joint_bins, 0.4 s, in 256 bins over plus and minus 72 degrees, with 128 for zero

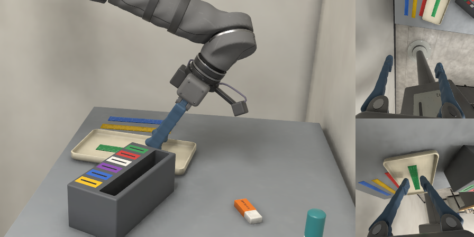R joints 95 -14 132 44 -79 -121 50, 595 -198 45, -44 26 -86, -50 -87 0, 32. L joints 119 23 -83 115 -96 116 -148, 339 23 326, 0 0 -100, -40 -91 0, 124. Camera 344 -1125 469, 28 89 -37, 96 -28 4

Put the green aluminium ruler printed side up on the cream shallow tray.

136 133 129 118 137 108 146 104 128 128 128 128 128 128 128 255
